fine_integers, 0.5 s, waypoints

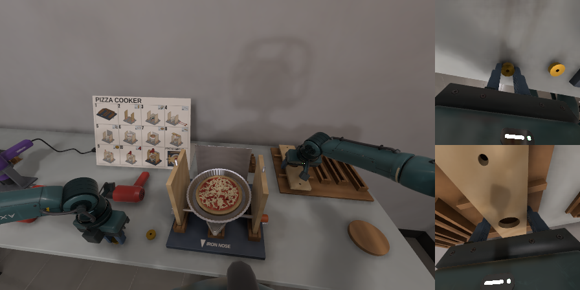R 653 -249 788, 43 1 -90, -1 100 1, 72. L 303 331 777, 0 0 -100, 0 -100 0, 25. Base. Camera 115 10 1297, 78 9 -61, 11 -99 0
65327,-24931,78826,-31,27020,196,7162,30291,33107,77662,-31380,15,9,2537,0,0,0

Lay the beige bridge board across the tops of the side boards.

63451,-22631,85155,-1995,26946,629,6168,32361,33104,84350,-31378,18,4,1786,-23,5,0
